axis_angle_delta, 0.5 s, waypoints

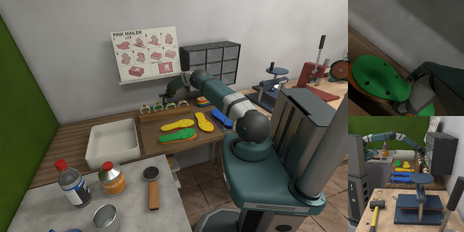R 505 -634 937, 12 5 -99, 40 -92 0, 33, tips 16 13 125, 15 79 125, 7 44 72. Base. Camera 261 499 1581, 13 -83 -54, -99 -12 -6

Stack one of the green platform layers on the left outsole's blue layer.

position: 0.0 0.0 0.3; gripper: 1.7; thumb: 0.0 1.1 -0.1; index: 0.1 -1.1 -0.1; middle: 0.0 0.0 -0.5
